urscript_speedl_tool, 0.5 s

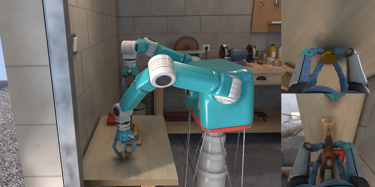R -55 327 1222, 0 100 1, -72 -1 70, 31, tips 0 -21 123, 23 0 123, 0 23 123, -22 0 123. L -84 579 1030, 0 100 0, -4 0 -100, 34, tips 0 24 123, 24 0 123, 0 -24 122, -23 0 123. Base. Camera 604, 0 27 96, 100 2 0

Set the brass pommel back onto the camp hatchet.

speedl(in_tool([0.000, 0.000, -0.004, 0.00, 0.00, 0.00]), a=5) # right
rq_move(166) # right
set_thumb([0.000, -0.012, 0.000]) # right
set_index([0.008, 0.000, 0.000]) # right
set_middle([0.000, 0.010, 0.000]) # right
set_ring([-0.012, 0.000, 0.000]) # right
speedl(in_tool([0.000, 0.000, -0.003, 0.00, 0.00, 0.00]), a=5) # left
rq_move(215) # left
set_thumb([0.000, -0.002, -0.002]) # left
set_index([-0.003, 0.002, -0.002]) # left
set_middle([0.000, 0.001, -0.002]) # left
set_ring([0.002, 0.002, -0.002]) # left
set_base([0.000, 0.000, 0.000])
